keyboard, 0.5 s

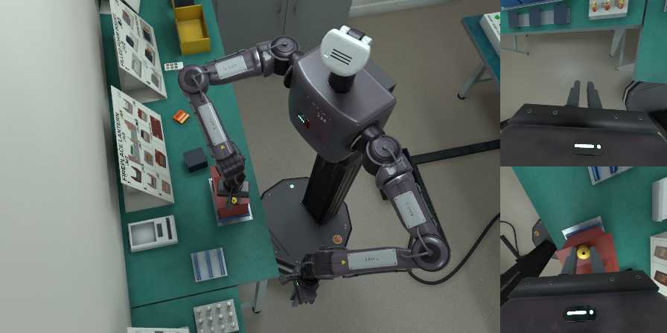R -26 1586 665, 0 100 0, -100 0 5, 24. L 181 1593 308, -22 92 -33, -18 29 94, 13. Base. Camera 1748, 2 89 45, 100 -2 0

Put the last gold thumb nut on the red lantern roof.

R> d2 s2 e63 x23
